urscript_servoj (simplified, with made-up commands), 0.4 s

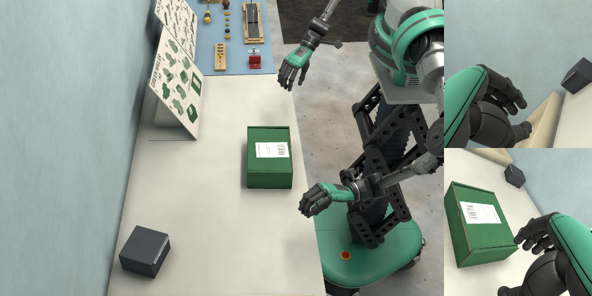R joints 21 72 -57 137 31 -31 28, 327 -94 1014, 17 20 -97, 65 71 26, 61, tips 15 9 124, 21 85 125, 4 84 125, -13 85 122, -28 87 109. L joints 17 83 -87 109 114 80 -47, 342 446 956, 71 39 -59, -65 4 -76, 16, tips 15 -31 124, 21 -62 125, 4 -62 125, -12 -63 121, -28 -65 109. Torso joints 423. Base. Camera 543 1354 2085, 3 -72 -69, -100 -1 -4
right: servoj([0.3612, 1.2486, -0.9899, 2.3876, 0.5346, -0.5446, 0.4872])
right: rq_move(94)
right: set_thumb([0.015, 0.009, 0.124])
right: set_index([0.021, 0.085, 0.125])
right: set_middle([0.004, 0.084, 0.125])
right: set_ring([-0.013, 0.085, 0.122])
right: set_little([-0.028, 0.087, 0.109])
left: servoj([0.2909, 1.4485, -1.5236, 1.9073, 1.9850, 1.4008, -0.8274])
left: rq_move(211)
left: set_thumb([0.015, -0.031, 0.124])
left: set_index([0.021, -0.062, 0.125])
left: set_middle([0.004, -0.062, 0.125])
left: set_ring([-0.012, -0.063, 0.121])
left: set_little([-0.028, -0.065, 0.109])
set_torso([0.423])
set_base([0.000, 0.000, 0.0000])

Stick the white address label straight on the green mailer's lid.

halt
